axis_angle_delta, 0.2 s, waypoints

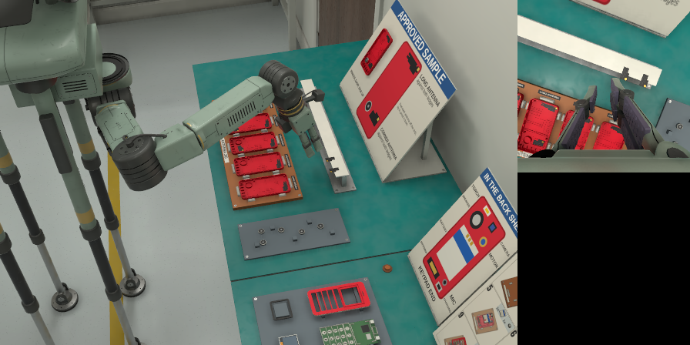R 706 -181 81, 31 9 -95, 33 -94 3, 22. Base. Camera 423 -1399 1203, 9 71 -70, 98 -17 -5

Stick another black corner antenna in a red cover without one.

position: 2.0 -1.5 -0.1; rotation: 0.14 -0.23 -0.96 9.9
base: 0.0 0.0 0.0
